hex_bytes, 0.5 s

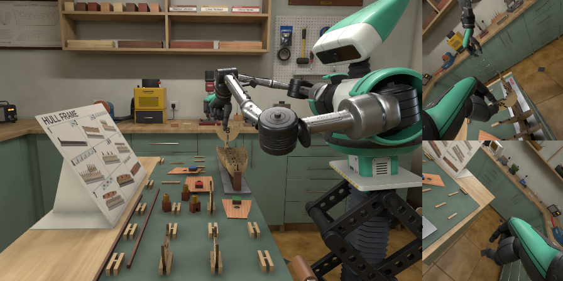R 6 162 1413, 0 100 0, -98 0 -21, 5, tips 15 33 124, 16 61 125, 6 43 74, -10 40 66, -22 39 60. L 52 162 1095, 1 100 5, 14 5 -99, 0, tips 15 -39 124, 16 -54 125, 6 -45 63, -10 -42 56, -22 -42 51. Base. Camera 335, 0 19 98, 100 -1 0

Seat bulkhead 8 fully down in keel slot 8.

7FE803804800800800F3280080080080080080080080080080080080080080080084879087380E80F850FFF800800800800800800800800800800800800800800800800800800
